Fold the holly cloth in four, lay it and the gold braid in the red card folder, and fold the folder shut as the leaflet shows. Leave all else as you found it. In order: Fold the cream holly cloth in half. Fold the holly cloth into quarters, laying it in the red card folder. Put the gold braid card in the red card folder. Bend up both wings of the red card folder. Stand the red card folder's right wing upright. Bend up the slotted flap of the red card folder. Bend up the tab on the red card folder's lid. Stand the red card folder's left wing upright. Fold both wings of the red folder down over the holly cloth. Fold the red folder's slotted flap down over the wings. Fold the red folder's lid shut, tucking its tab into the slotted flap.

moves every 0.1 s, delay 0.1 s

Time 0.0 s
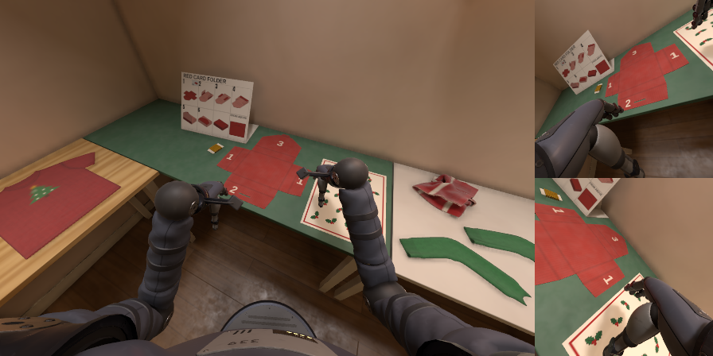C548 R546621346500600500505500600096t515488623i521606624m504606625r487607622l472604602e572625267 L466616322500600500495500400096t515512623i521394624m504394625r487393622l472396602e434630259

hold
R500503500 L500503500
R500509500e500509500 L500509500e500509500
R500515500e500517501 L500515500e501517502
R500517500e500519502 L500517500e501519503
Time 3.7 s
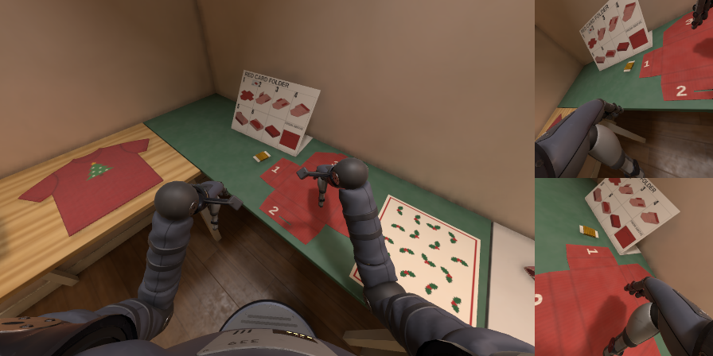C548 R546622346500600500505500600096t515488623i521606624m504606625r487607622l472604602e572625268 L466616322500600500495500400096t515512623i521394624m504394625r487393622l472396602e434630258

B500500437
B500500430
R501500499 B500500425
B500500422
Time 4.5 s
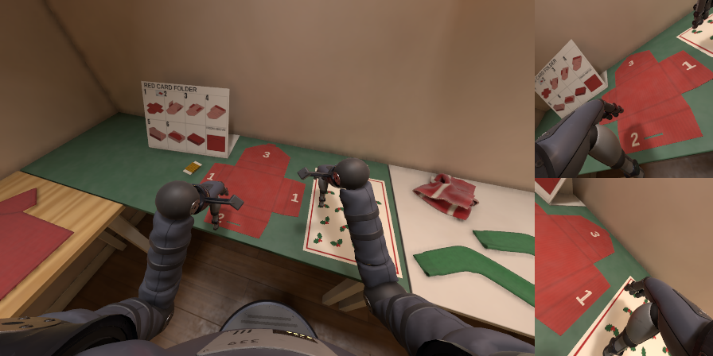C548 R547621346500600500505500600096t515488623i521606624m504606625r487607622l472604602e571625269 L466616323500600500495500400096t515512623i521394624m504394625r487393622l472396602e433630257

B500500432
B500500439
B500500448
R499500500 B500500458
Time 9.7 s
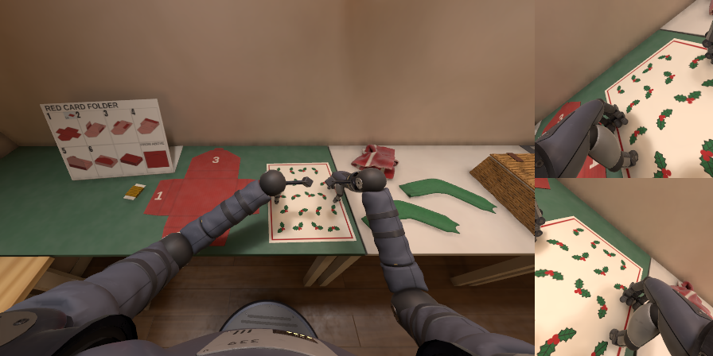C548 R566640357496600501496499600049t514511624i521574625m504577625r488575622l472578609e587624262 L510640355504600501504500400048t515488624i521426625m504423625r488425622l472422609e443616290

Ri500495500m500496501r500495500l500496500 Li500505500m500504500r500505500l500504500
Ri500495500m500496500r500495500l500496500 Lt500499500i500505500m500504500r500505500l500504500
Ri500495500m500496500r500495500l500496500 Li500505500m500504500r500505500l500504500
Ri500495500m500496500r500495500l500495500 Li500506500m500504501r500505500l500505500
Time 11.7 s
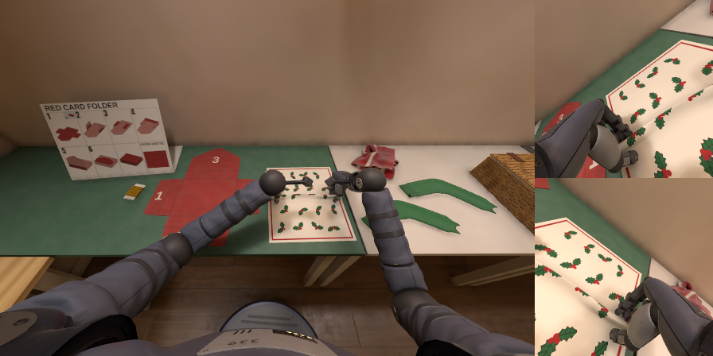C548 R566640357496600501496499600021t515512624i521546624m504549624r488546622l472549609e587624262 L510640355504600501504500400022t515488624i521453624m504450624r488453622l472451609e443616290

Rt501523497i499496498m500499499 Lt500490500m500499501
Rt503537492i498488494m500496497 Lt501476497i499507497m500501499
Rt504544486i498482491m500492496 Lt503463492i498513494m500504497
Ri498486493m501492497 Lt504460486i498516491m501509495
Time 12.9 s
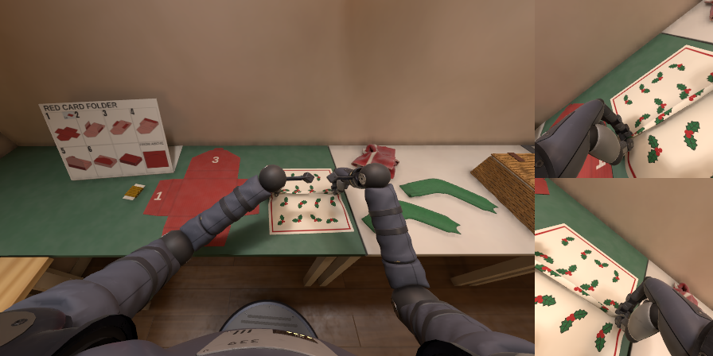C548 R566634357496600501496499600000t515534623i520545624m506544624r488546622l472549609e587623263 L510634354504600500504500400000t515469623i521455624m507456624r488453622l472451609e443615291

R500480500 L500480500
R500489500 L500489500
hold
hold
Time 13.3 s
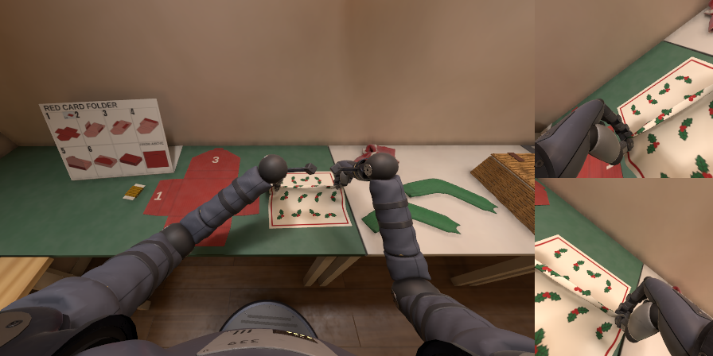C548 R566627357496600501496499600000t515534623i521545624m506544624r488546622l472549609e588621267 L510627354504600501504500400000t515469623i521455624m507456624r488453622l472451609e444612295

L500500500
hold
R500497500 L500496500
R499486501499500500500 L499486500499500500500e496489511
R498474502498500500500 L498474500498500500500e492477521
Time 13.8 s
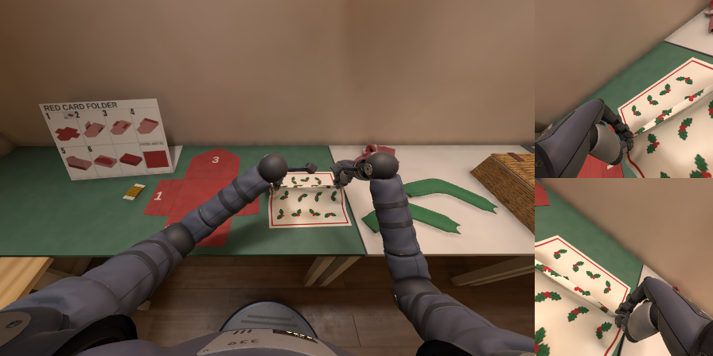C548 R566626357496600500496500600000t515534623i521545624m506544624r488546622l472549609e588621267 L510625354504600500504500400000t515469623i521455624m507456624r488453622l472451609e444612295

R497464502497500500500i498483491 L496464501497500500500e490467529
R497458502496500500500 L496458501496500500500e489460531
R496455501495500499500 L496456501495500500500e489454531
R493460497494501499500 L494460501494502500500e489456525
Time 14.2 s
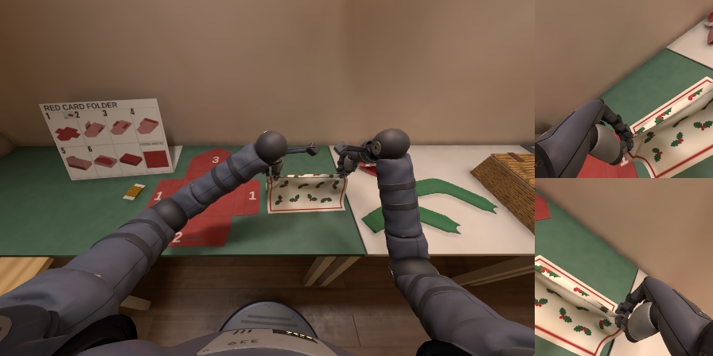C548 R565610357496600496496504600000t515534622i521545624m506544624r488546622l472549609e588615277 L509610354504600496504496400000t515469623i521455624m507456624r488453622l472451609e440599306

R487471489491504500500e500479525 L491470500491505500500e490469515
R481481482490508501500e523471516 L489482499490509500500e489478509
R479490475491513501500e546462507 L491491498490514500500e485482506
R481497469491517501500e551457503 L493496498492516501500e483482504
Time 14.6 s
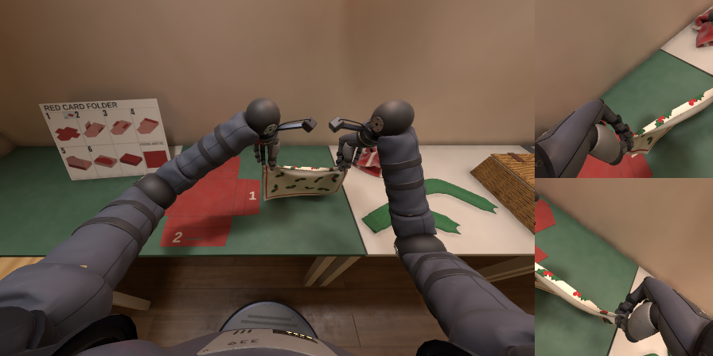C548 R559598351496599484505516599000t515534622i521545624m506544624r488546622l472549609e591604288 L505599354503599483495483402000t515469623i521455624m507456624r488453622l472451609e435585313

R482500466492518502500e541457502 L494498498493517501500e486484503
R481500467493518502500t504529487e531458503 L494499498494518501500e490489502
R480500467493518503500e522461505 L494500498494518502500
R481500467494518503500e515465506 L495500498494518502500
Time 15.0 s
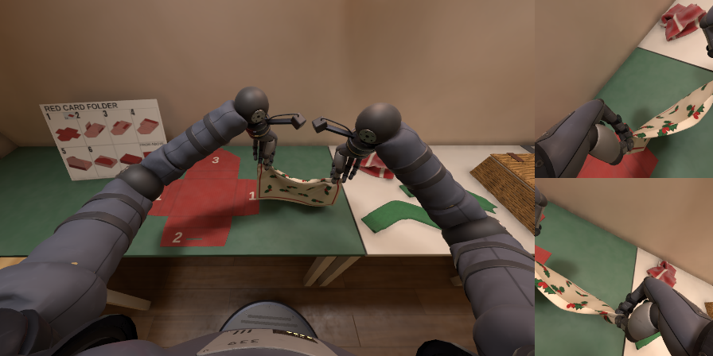C548 R551598337489596476529526592000t515534622i521546624m506544624r488546622l472549609e608587290 L502598352495596473470473408000t516469623i521455624m507456624r488453622l472451609e429578315

R482500467494518503500e509469507 L495499499495517502500
R482500466494518503500e505472508 L495499498495517502500
R481500466495518504500e500476508 L495499498496518503500
R481500466495518504500e498481508 L495500498496518503500
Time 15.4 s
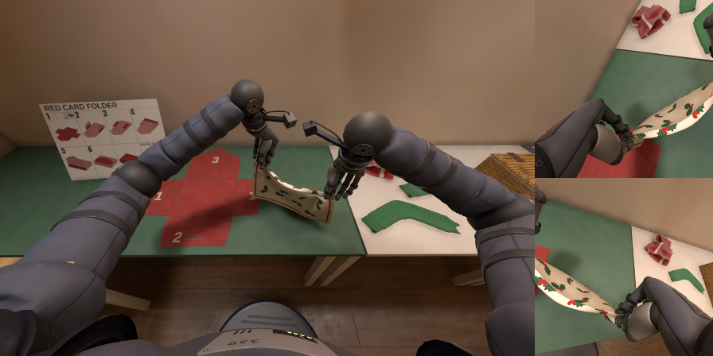C548 R543597323479594473551534579000t515534622i521546624m506544624r488546622l472549609e612573293 L499597351484593468449465422000t516469623i521455624m507456624r488453622l472451609e428576315

R481500466495518504500e495483509 L496500497496518503500
R486502472496516504500e497484506 L500503500497516503500
R498508489498510502500e506487498 L507508507499510502500t503469487
R511515505499505500500e515488490 L515515513500505500500
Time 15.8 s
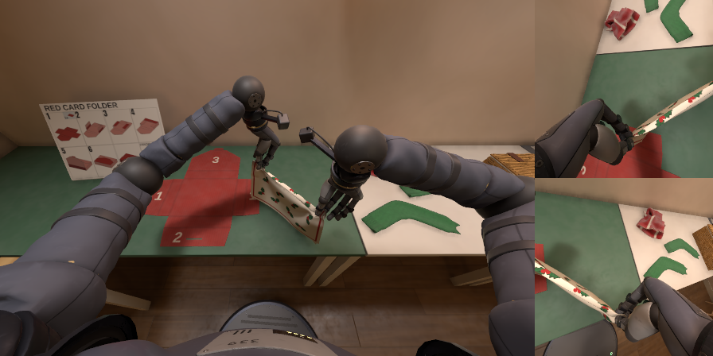C548 R536598311468591475567541562000t515534622i521546624m506544624r488546622l472549609e611565296 L498598352472591469433459438000t516469623i521455624m507456624r488453622l472451609e430574316

R518519514500502499500e519488486 L520519517501501499500
R521522517502500498500e516489486 L522522519502500498500
R521524518503500497500e513498487 L521523519504500496500
R521525518505500495500e510505489 L520526518505500494500
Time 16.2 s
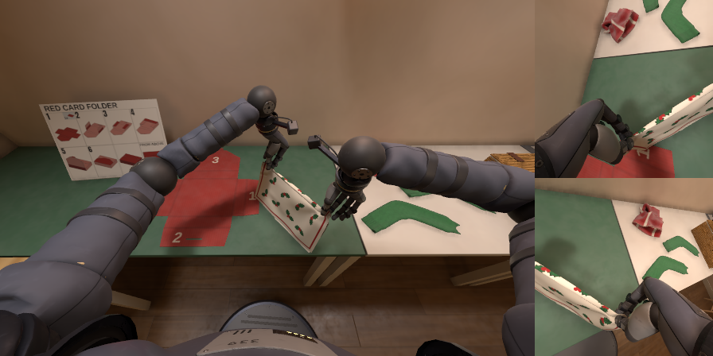C548 R544607317469592477569538561000t515534622i521546624m506544624r488546622l472549609e617560291 L506607359473592471431461439000t516468623i521454624m507456624r488453622l472451609e437575317

R520527517506500493500 L519527517506500493500
R519527517507500492500 L519527517507500492500
R519527516508500491500 L519527517508500491500
R518526515508500491500 L518526516509500491500
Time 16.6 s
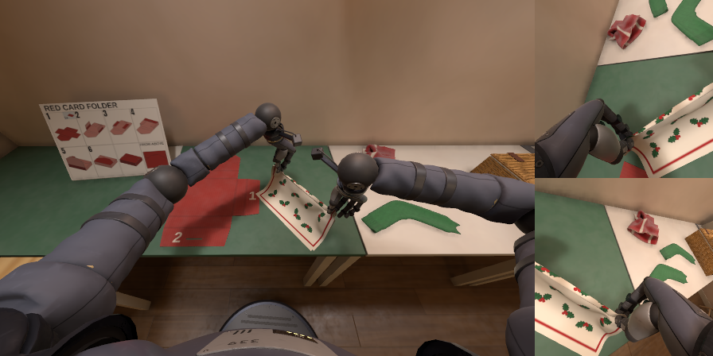C548 R553618325479597485573526564000t515534622i521546624m506544624r488546622l472549609e620563288 L515618367483596480428474436000t516468623i521454624m507456624r488453622l472451609e442580316

R516523514508500492500 L516523514508499491500
R515520513508500492500 L515521513507500491500
R514520512508500492500 L514519512508500491500
R514520512508500491500 L514519512508500491500
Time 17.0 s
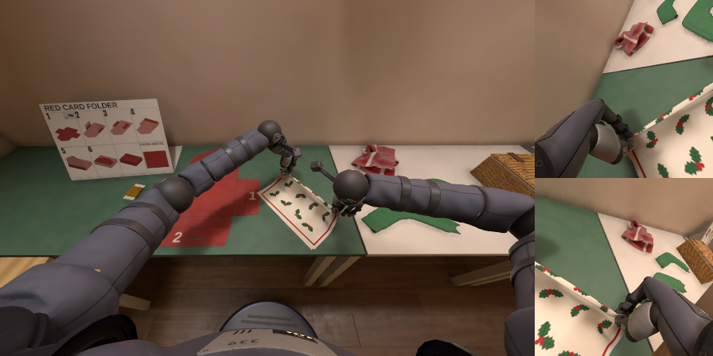C548 R560628331491599496574509566000t515534623i521546624m506544624r488546622l472549609e620567287 L523628374496599491425490434000t516468623i521454624m507456624r488453622l472451609e445587313

R514520512508500490500e496506503 L513520512508500491500
R513518511508500491500 L513519511508500491500
R510515509507500492500 L511516509508500492500
R507511506506500494500 L508511506506500493500
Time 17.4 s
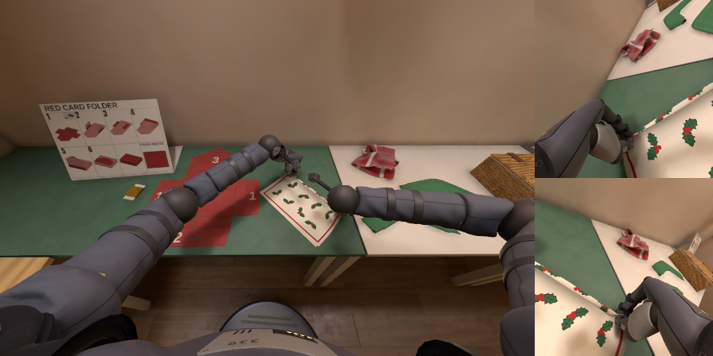C548 R566637337503600508575492566000t515534623i521546624m506544624r488546622l472549609e619570287 L529637379508600502425508434000t516468623i521454624m507456624r488453622l472451609e447593310

R504505503 L503505503
R502501500501500499500
R500500500 L500499500501500500500
hold
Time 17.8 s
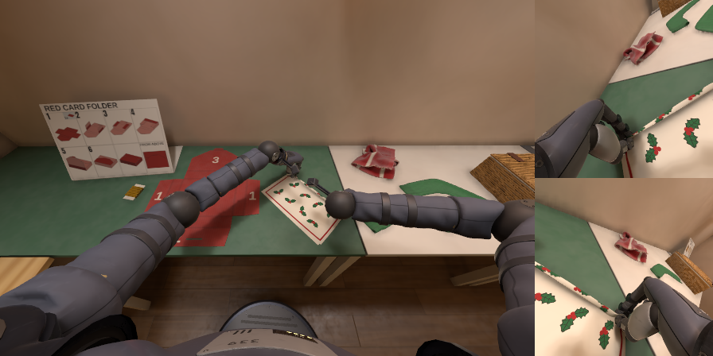C548 R568639338508599512574486566000t515534623i521546624m506544624r488546622l472549609e618572288 L530639380513599506426514434000t516468623i521454624m507456624r488453622l472451609e447596308

hold
hold
R500499499 L500499500
R500498499t503524490i498488494m499497497r500504500l499503501 L500498500t502475490i499512494m498504497r500497500l499497501
R500497500t501509497i500504500m499510501r499514502l498511502 L500497500t500489497i500496500m497491501r500493500l498489502
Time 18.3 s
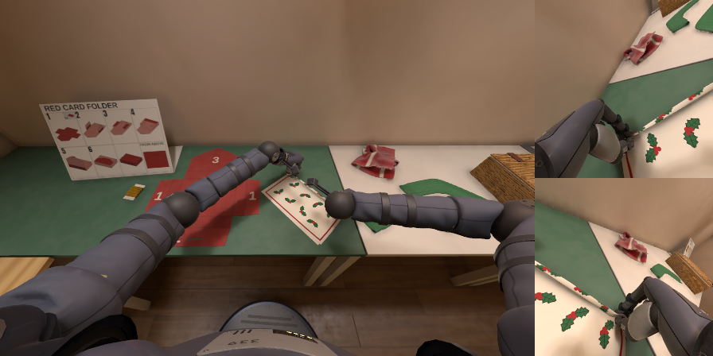C548 R568639338508599512574486566000t515534623i521546624m506544624r488547622l472549609e618572288 L530639380513599507426514434000t516468623i521454624m507456624r488452622l472451609e447596308

R500497500t500494501i500519501m499524503r499517500l499517501 L500497500t499505501i501481502m499479503r500483500l499483501
R500497500t500489502i500521501m499519502r500515499l501518500 L500497500t499510502i501481502m499477502r500480501l501482500
R500495500t500495503i499510501m499507501r501503499l501504499 L500495500t499503502i501491500m499492500r500495500l502496499
R499484499499500501500t500493501i499508500m500506499r501507500l501506499 L499484499499500501500t500505500i500492499m499494499r500494499l501494499
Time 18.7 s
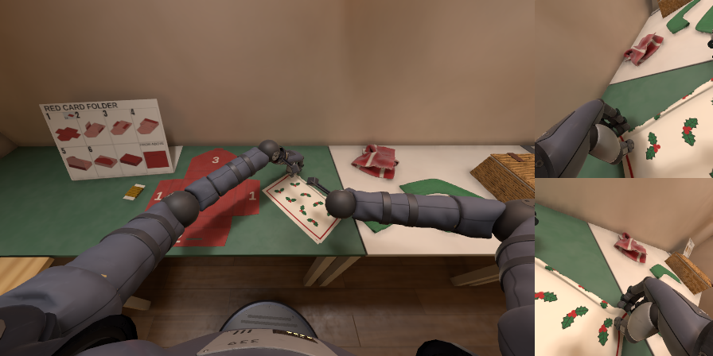C548 R568637338508599512574486566020t515529624i522564625m504564626r487564622l472568610e618572288 L531637380513599507426514434022t515472624i521436626m504435626r488434622l472432610e447595308

R498472499498499502500t500488500i499512500m500514500r500514500l501511500 L497472497497499502500t500511500i500487500m500488500r500491499l501489499
R496471501498494503500t500483500i500517500r500514500l501514500e508482497 L490471490497495502500t500517500i500482500m500485500r500482500l500487500
R494479504498488503500m500513500r500511500l501511499 L482479482497491502500m500488500r500488500l501490500
R494487507499484503500r500506500l500507499 L479489479497488501500t500507500m500494500r500493500l500494500e474505495
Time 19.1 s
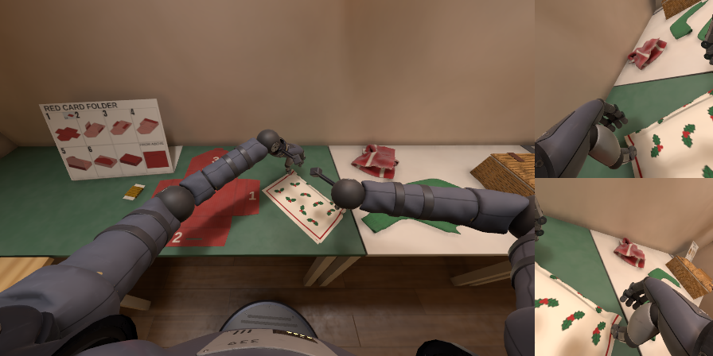C548 R567627338504599510570490570047t515515624i521579626m504577626r488577622l473579610e620567287 L527627377510599504429510430047t515484625i521421625m504422625r487422622l472422609e444592310

R494493510500482502500 L480493479497487500500l500495500
R495496510500481502500m500501500 L482496479498486499500
R495497510500481502500 L483497479498486499500
R495497510501481502500 L484497480498486499500
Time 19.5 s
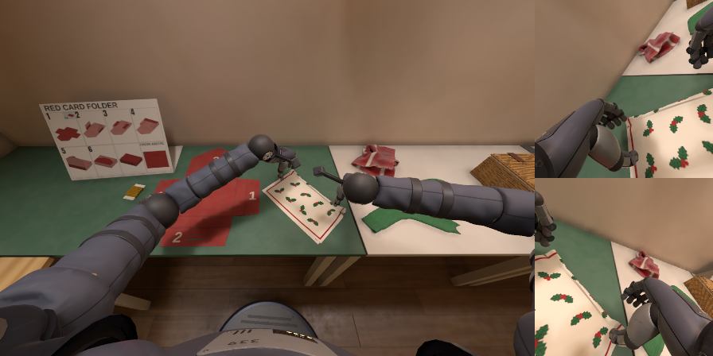C548 R564624342498600509549493587055t515511624i521582626m504582625r487582622l472584609e624563283 L519624368510599503444508417055t515488625i521418625m504419626r487418622l472415609e434596307

R496497510501481502500 L485498481498486499500
R496498510500481503500 L488499481498486499500
R495499510500481503500 L490499482498486499500
R495499509500481502500e504494494 L492499483498486499500
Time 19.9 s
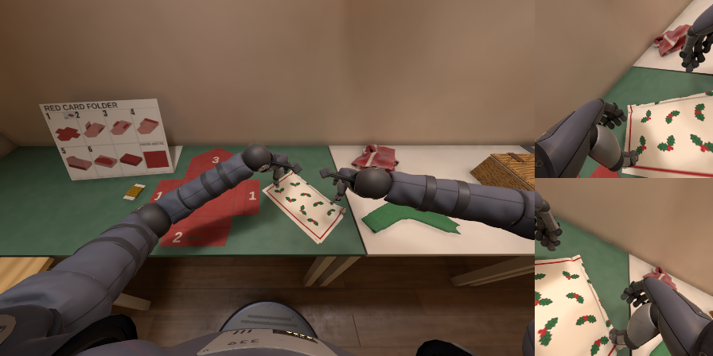C548 R562623347492599508523494597055t515511624i521582626m504582625r487582622l472584609e628561278 L514623360512599503463507407055t515488625i521418625m504418626r487418622l472415609e429600303

R495499509500481502500e503492496 L494500484498486499500
R495499509499482502500 L498500485499485499500
R495500508499482502500 L502500486499485499500
R494500508499481502500 L505500486498485499500
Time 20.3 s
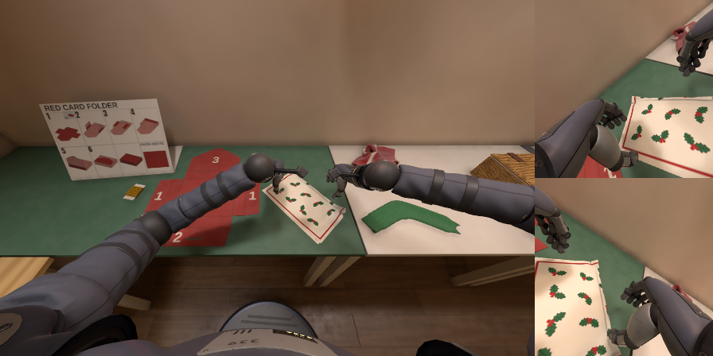C548 R559623350488599504495495600055t515511624i521582626m504582625r487582622l472584609e630558276 L512623353513599504484506401055t515488625i521418625m504418626r487418622l472415609e430604299

R493502507499481502500 L506501486498485499500e515505499
R492502506499481502500 L506502486499485499500
R491502506498481501500 L506503487499485499500
R490503506498481501500 L508503487499485498500
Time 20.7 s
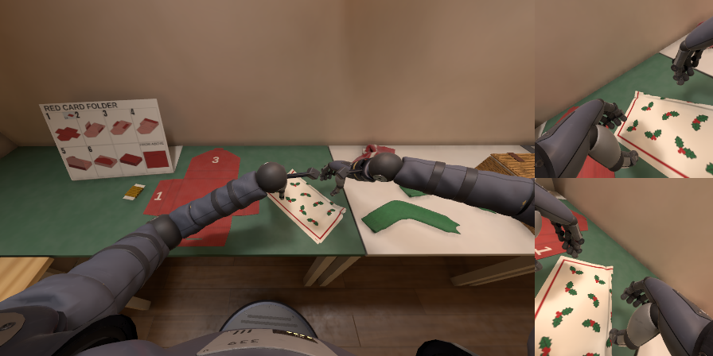C548 R556624353485599498468497595055t515511624i521582626m504582625r487582622l472584609e629556278 L514624347514599505507504400055t515488625i521418625m504418626r487418622l472415609e436607298

R490503506499481501500 L508504487499485498500
R490504505499481501500 L509505487499484499500
R489504505498481501500 L510505487499484499500
R488505505498481501500 L512505487499484498500
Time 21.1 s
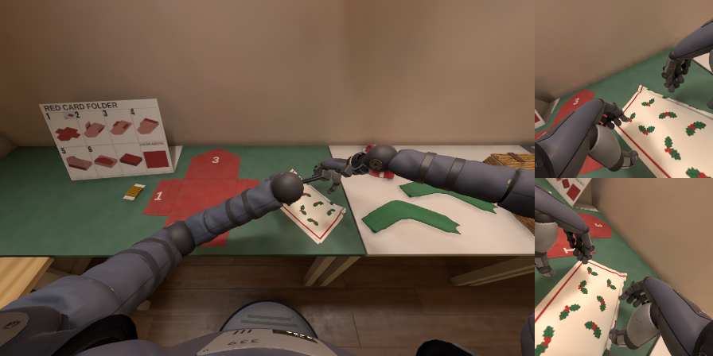C548 R552625355485599492443498582055t515511624i521582626m504582625r487582622l472584609e625556283 L518625342515599507530502405055t515488625i521418625m504418626r487418622l472415609e445611296

R488506504498481501500 L512506488499485498500
R490506502499483500500e488508513 L511506490500487499500
R492504502499487500500 L509505492500490499500e521507488
R496502501500493500500 L506502495500494499500e515506489
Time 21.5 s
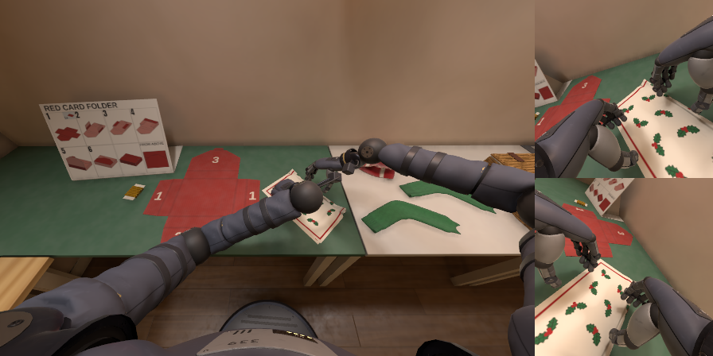C548 R547628357488598486424500565055t515511624i521582626m504582625r487582622l472584609e620560288 L523628337516598510549501413055t515488625i521418625m504418626r487418622l472415609e455613292

hold
R500500500500500500500
hold
R500501500 L500501500
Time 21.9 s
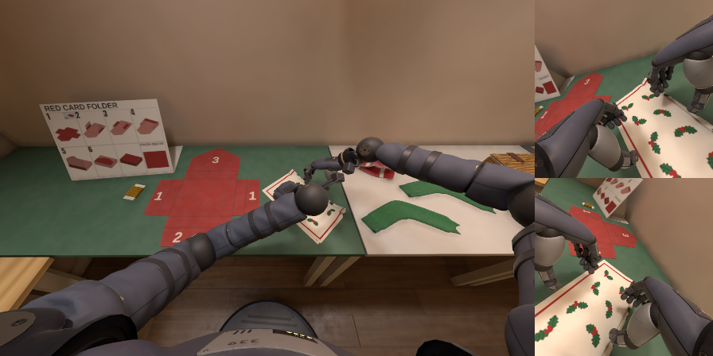C548 R546628357488598485421500562055t515511624i521582626m504582625r487582622l472584609e619561290 L524628337516598510553500415055t515488625i521418625m504418626r487418622l472415609e459615290

R501508500501501501500 L501508501501500501500e496499503
R502516500 L501516501502500501500e493498505
R502523501501501502500 L501522501502499501500e492501501
R501524501502500502500 L501524500
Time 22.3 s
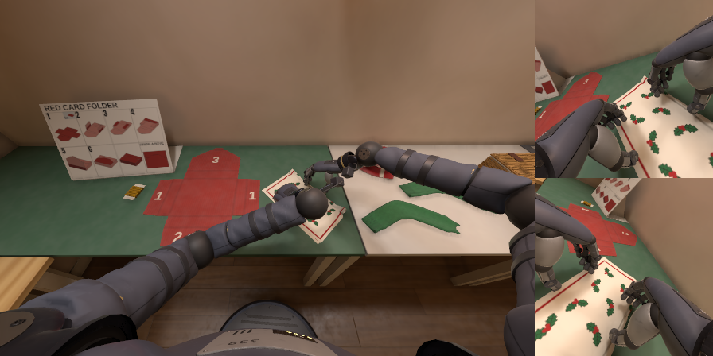C548 R547633357487598486422498563055t515511624i521582626m504582625r487582622l472584609e619562290 L524633337515598512553502415055t515488625i521418625m504418626r487418622l472415609e457615291

R501520500 L501520500501500501500
R500513500 L500513500
R500508500 L500508500
R500506499 L500506500
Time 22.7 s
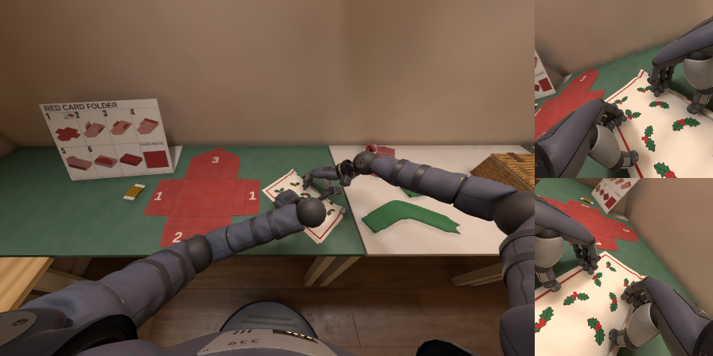C548 R547640358485598488422496563056t515511624i521582626m504582625r487582622l472584609e618568290 L525640337514598514553504415055t515488624i521418625m504418626r487418622l472415609e456616289

hold
Rt500501500
Rt500506500i500495500m500495500r500495500l500494500 Lt500494500i500505500m500505500r500505500l500504500
hold
Ri500495500r500495500l500494500 Li500505500m500505500r500505500l500504500
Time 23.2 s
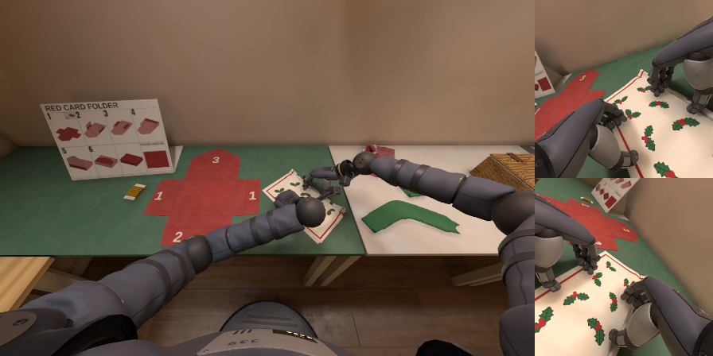C548 R547640358485598488422496563055t515511624i521581626m504581625r487581622l472583609e618568290 L525640338515598513553504415054t515488624i521419625m504419625r487419622l472417610e456616289

Ri500494500m500495500r500494500l500494500 Li500505500m500505500r500505500l500504500
R500506500r500494500l500494500 L499506501m500505500r500505500
Rt500501500i500494500m500495500r500494500l500494500 Lt500495500i500504500m500505500r500505500l500504500
Ri500494500m500496500r500494500l500494500 Li500504500m500505500r500505500l500504500
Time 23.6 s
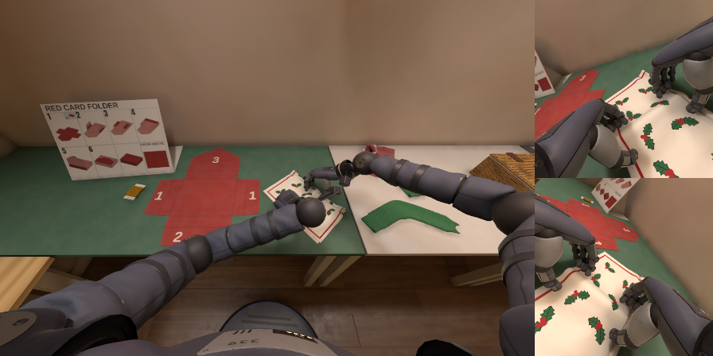C548 R547640358486598488422496563047t515512624i521573626m504575625r488574622l472574609e618568290 L525640338515598513553504415046t516486624i521426625m504424625r488426622l472422610e456616289

Ri500494500m500496500r500494500l500495500 Lt499495500i500504500m500505500r500505500l500504500
Ri500494500m500496500r500494500l500495500 Lt499494500i500504500m500505500r500505500l500504500
Ri500494500m500496501r500494500l500495500 Li500504500m500505500r500505500l500504500
Ri500494500m500496501r500494500l500495500 Lt499493500i500504500m500505500r500505500l500504500
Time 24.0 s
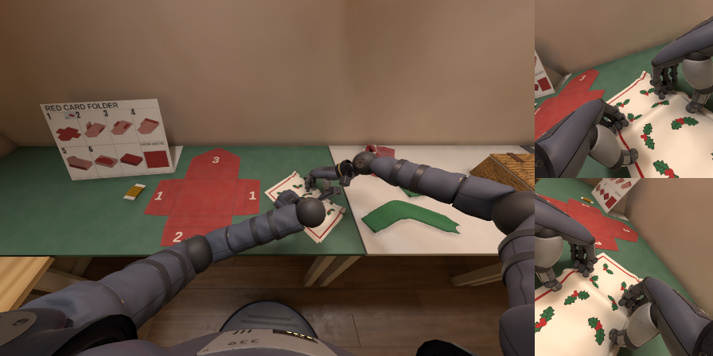C548 R547640358485598488422496563042t515511624i521566626m504570625r488567622l472567609e618568290 L525640338515598513553504415040t516485625i521431625m504429625r488432622l472427610e456616289

Ri500494500m500496500r500494500l500495500 Lt499493500i500504500m500505500r500505500l500505500
Ri500494500m500495500r500494500l500495500 Lt499493499i500504500m500505500r500505500l500505500
Ri500494500m500495500r500494500l501495500 Lt499492499i500504500m500505500r500506500l500506500
Ri500493499m500496500r500494500l501495500 Lt499493499i500504500m500505500r500505500l500506500
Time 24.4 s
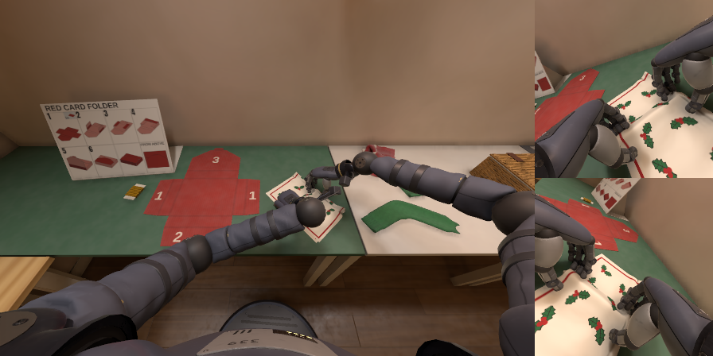C548 R547640358485598488422496563036t515511624i521558626m504565625r488559622l472560609e618568290 L525640338515598513553503415031t516481625i521436625m504435625r488438622l472433610e456616289

Ri500493499m500496500r500495500l500495500 Lt500495500i500504500m500504500r500505500l500506500
Ri500494499m500496500r500495500l500495500 Lt500495500i500505500m500504500r500505500l500506500
Ri500495499m500496500r500495500l500495500 Li500505500m500504500r500505500l501506500
Rm499496500r500495500l500495500 Lt500495500i500505500m500504500r500505500l501506500
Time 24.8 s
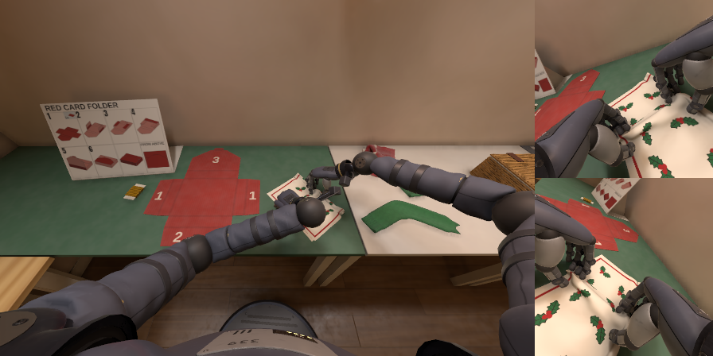C548 R547640358485598488422496563029t515511624i521550625m505560625r488552622l472554609e618568290 L525640338514598514553505415019t515474624i521441625m504440625r488444622l472441610e456616289

Rm499496501 Lt500495500i500505500m500504500r500505500l500506500
Rm500496501 Lt500495500i500505500m500504501r500504500l500506500
Rm500496501 Lt499495500i500505500m500504501r500504500
Rm500496501 Lt499495500i500506499m500504501r500503500
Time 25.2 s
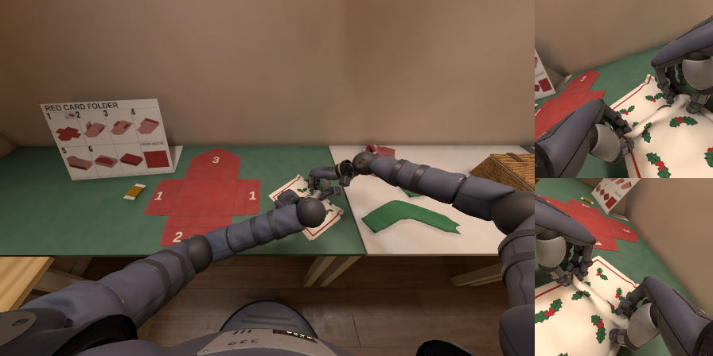C548 R547640358485598488422496562024t515511624i521547624m504554625r488547621l472549609e618568290 L525640338514598514553505415007t516469624i521447626m504446625r488450621l472448610e456616289

Rm500496501 Lt500495500m499504500
Rt500516499m500501500 Lt500495500m499504501
Rt501530495i499492497m500498498 Lt500494500m500504501
Rt503541489i498485493m500494497 Lt500497499m500499500
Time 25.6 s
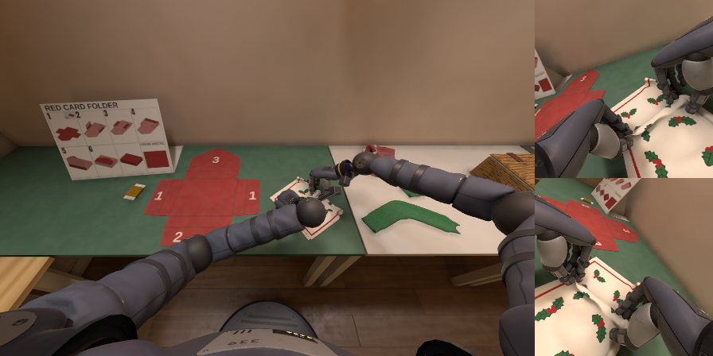C548 R547640358485598488422496563018t515515624i521547624m504549624r488547621l472549609e618568290 L525640338514598514553505415000t515465625i521451625m504450625r488453621l472451610e456616289

Rt503534487i498483491m501491496 Lt502483494i499509496m501503498
Rt504530488m501491497 Lt503470488i498516493m501507497
Rt503530487m500491497 Lt505462481i497521489m501510495
Rt503531487m499491497
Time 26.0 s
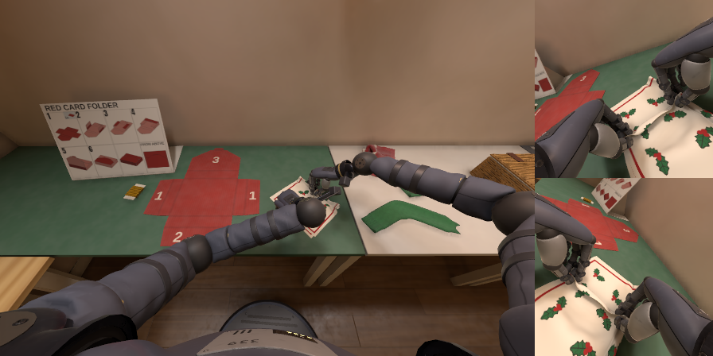C548 R547640358485598488422496562000t516532623i521546624m506547623r488546620l472549609e618568290 L525640338514598514553504415000t515464625i521451625m505450625r488453621l472451610e456616289

Rm500491496
R502501500t503532486 L501501500
R502494499 L501494500
R501484500 L500484500
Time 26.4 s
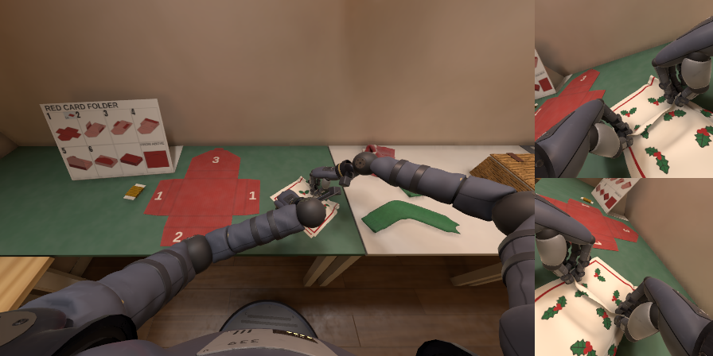C548 R547640358485598488422496563000t516533623i521547625m504545624r488546621l472549609e618568290 L525640337514598514553504415000t515463625i521450625m506450625r488453621l472451610e456616289

R500474500t502525491i498485493m500493497 L500474500t504466484i497520491m498510496e500487515
R499472499t501517495i499489495m500495498 L500472499t503474489i498516493m498508497e502486515
R500476500t500513496i499491496m500498499 L501476500500500499500t502481493i498511495m499506497e514504491
R500485500 L501485500m501506497e521517474
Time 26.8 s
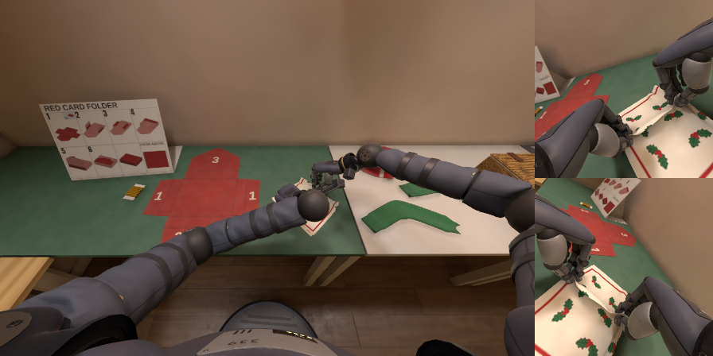C548 R547631357485598488422496563000t517534624i523547624m504543624r488547621l472549609e620563289 L524631337514598514553504415000t515464625i521451625m503450626r488453621l472451610e457613293

Rt500514496 L499494499t502479492i499512495e514512481
L499499500500500501500t503475491i499515494m501507497e504504493
Lt503477492i499514494
Lt501481493i497511495m501506497
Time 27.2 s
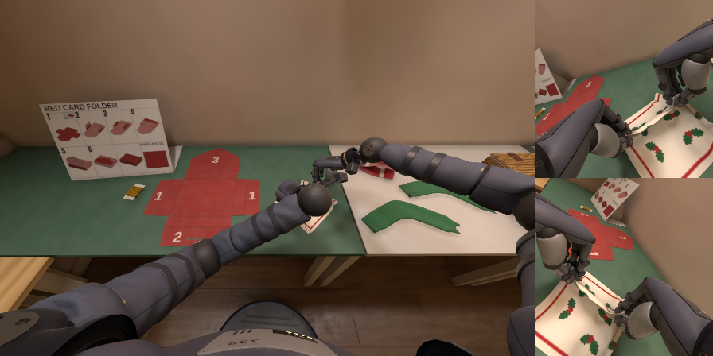C548 R547627357485598487422496563000t516535624i522548625m504545624r488547621l472549609e620561288 L525627337515598513553503415000t516463625i523451625m504450626r488453621l472451610e463617286

R500500500
hold
hold
L499500500
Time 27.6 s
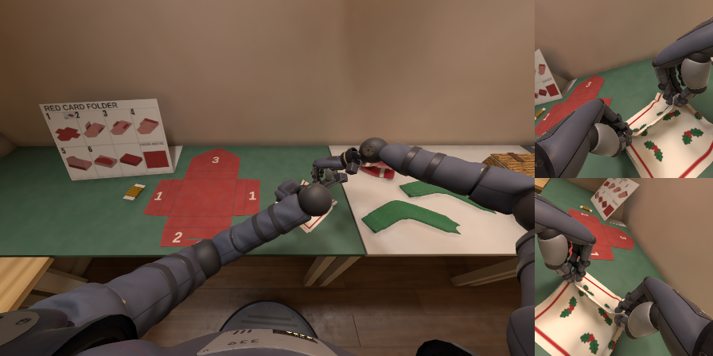C548 R547627357485598487422496563000t516535624i522548625m504545624r488547621l472549609e620562288 L525627337514598513553503415000t514461624i522450625m504451626r488453621l472451610e463617286

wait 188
R500498500 L500498500
R500488500 L499489499502502496500e493497507
R500477500499500499500e501486501 L499477499503505492500e484493514
R499466500e501480501 L497467499504507489500e478488520
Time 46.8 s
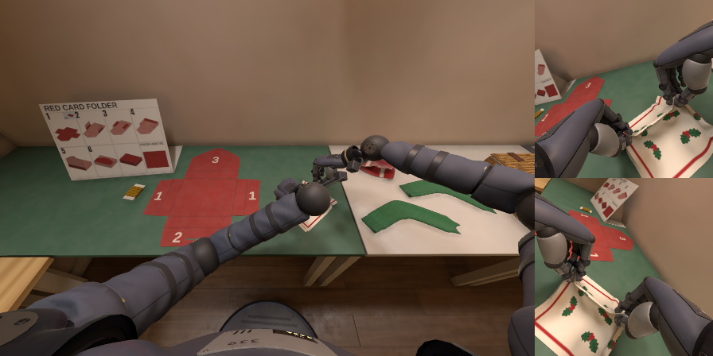C548 R547624357485598487422496563000t516535624i522548625m504545624r488547621l472549609e620561288 L524624337518597514551503414000t514461624i522450625m504451626r488453621l472451610e461616287

R497461500498500498500 L495462500504509487500e478490517
R491468498497501497500 L489469500501513490500e474495509
R482480495497503497500 L480480499498515494500e464495508
R469490492497506498500 L464490499497514497500e445489510
